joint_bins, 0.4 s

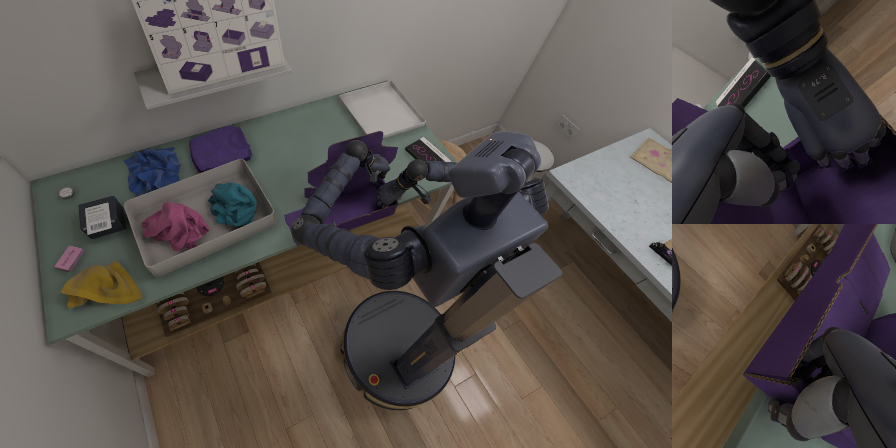R joints 41 36 -65 119 48 -78 -22, 409 -78 829, 21 -30 -93, 6 96 -29, 10, tips 15 37 123, 21 63 125, 4 62 125, -12 60 122, -28 61 109. L joints 55 20 -59 96 75 -75 -33, 477 -37 916, 5 0 -100, 8 100 0, 0, tips 14 -44 123, 20 -51 126, 4 -51 124, -12 -51 122, -27 -53 109. Torso joints 704. Base. Camera -191 564 2001, 44 -29 -85, -47 -88 6

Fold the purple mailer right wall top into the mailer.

128 128 128 128 128 128 128 23 127 126 129 128 129 128 128 128 128 128 126 128 128 128 128 125 113 120 114 117 136 129 0 126 144 136 130 119 132 128 123 131 128 128 128 128 128 128 128 128 128 128
